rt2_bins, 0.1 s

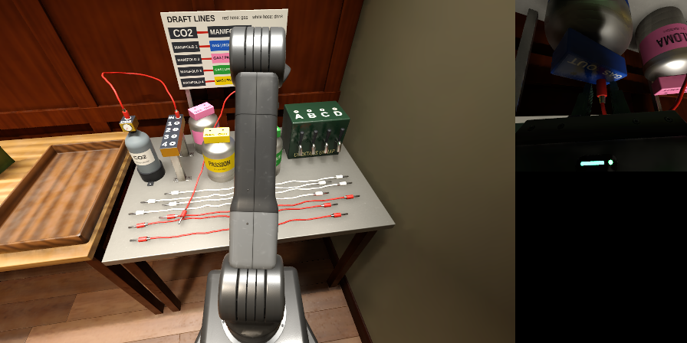R 808 -15 236, 55 40 -73, -58 81 0, 26. Base. Head -2 45. Camera -86 -4 697, 71 -3 -71, -4 -100 0

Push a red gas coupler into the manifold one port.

0 123 125 134 128 128 128 194 128 128 128 128 128
